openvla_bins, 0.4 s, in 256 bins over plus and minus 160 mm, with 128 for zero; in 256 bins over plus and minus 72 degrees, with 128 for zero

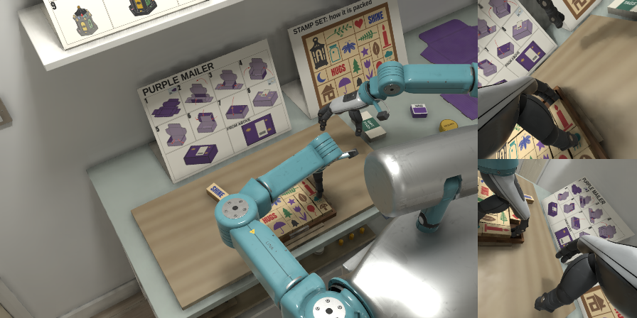R 288 -85 1435, 5 65 76, -95 -21 24, 84, tips 15 -3 124, 21 96 125, 4 96 125. L 196 73 1407, 15 77 62, 48 49 -73, 73, tips 15 -3 124, 21 -90 125, 4 -90 125. Base. Camera 1182, -5 -65 -76

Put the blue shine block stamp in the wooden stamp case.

128 128 128 128 128 128 222 128 128 128 128 128 128 128 128 128 119 115 120 137 127 135 193 128 128 128 128 128 128 128 128 128 128 128 128
